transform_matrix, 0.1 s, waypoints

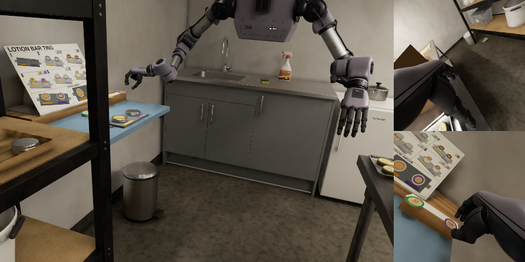R 244 -649 100, 6 -48 -87, 10 -87 49, 26, tips 15 26 125, 22 67 126, 5 68 126, -11 40 66, -27 38 60. L 472 424 137, 0 0 -100, -100 0 0, 96, tips 15 12 123, 26 -105 124, 5 -106 125, -16 -106 122, -40 -102 103. Base. Camera 1556 363 424, -86 -39 -33, -43 90 7
right matrix: 0.993 0.103 0.059 0.244 0.119 -0.868 -0.483 -0.649 0.001 0.486 -0.874 0.100; gripper: 0.026; thumb: 0.015 0.026 0.125; index: 0.022 0.067 0.126; middle: 0.005 0.068 0.126; ring: -0.011 0.040 0.066; little: -0.027 0.038 0.060
left matrix: 0.000 -1.000 -0.001 0.472 -1.000 0.000 -0.002 0.424 0.002 0.001 -1.000 0.137; gripper: 0.096; thumb: 0.015 0.012 0.123; index: 0.026 -0.105 0.124; middle: 0.005 -0.106 0.125; ring: -0.016 -0.106 0.122; little: -0.040 -0.102 0.103
base: 0.000 0.000 0.000

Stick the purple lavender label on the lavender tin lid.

right matrix: 0.993 0.102 0.055 0.236 0.116 -0.866 -0.486 -0.653 -0.002 0.490 -0.872 0.100
left matrix: 0.000 -1.000 0.000 0.473 -1.000 0.000 0.000 0.425 0.000 0.000 -1.000 0.138
base: -0.001 0.000 0.000
